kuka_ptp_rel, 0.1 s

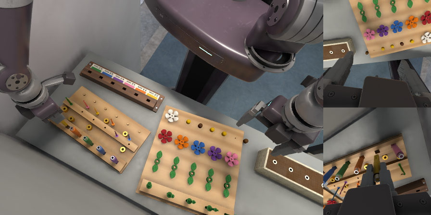R joints -7 56 15 74 0 36 6, 536 -127 129, -1 0 -100, 1 -100 0, 14. L joints 40 -4 32 139 -1 14 -38, 209 313 246, 0 1 -100, 0 -100 -1, 94. Torso joints 818. Base. Camera 499 199 663, -36 -23 -91, -70 71 10

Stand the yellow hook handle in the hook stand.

R: PTP_REL {A1 -1.18, A2 -4.73, A3 1.19, A4 4.56, A5 -0.10, A6 -0.99, A7 0.87}
R: GRIP(0.2)
